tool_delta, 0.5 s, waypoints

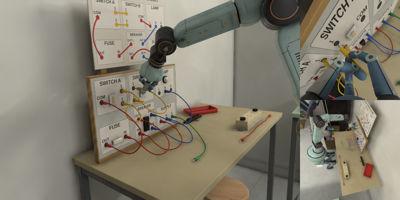R -38 165 956, -36 74 56, 70 62 -36, 12, tips 0 28 100, 8 0 142, -7 -1 141. Base. Camera 425, -1 21 98, 100 6 0

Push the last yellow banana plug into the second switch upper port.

R501491508500500500499t500500500i486499492m514499492 B500500500
